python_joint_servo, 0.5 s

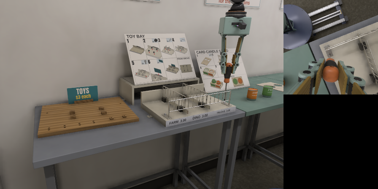R joints 47 11 135 0 34 -107, 351 -339 219, 0 0 -100, 87 -50 0, 31. Torso joints 126. Base. Camera 1182 393 411, -41 -86 -31, -90 43 0
arm.servo_j([0.812, 0.194, 2.361, -0.002, 0.588, -1.862])
arm.gripper.move(0.031)
torso.move(0.126)
base.move(0.000, 0.000, 0.000)

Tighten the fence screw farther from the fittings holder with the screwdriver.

arm.servo_j([0.819, 0.207, 2.365, 0.004, 0.574, -1.353])
arm.gripper.move(0.022)
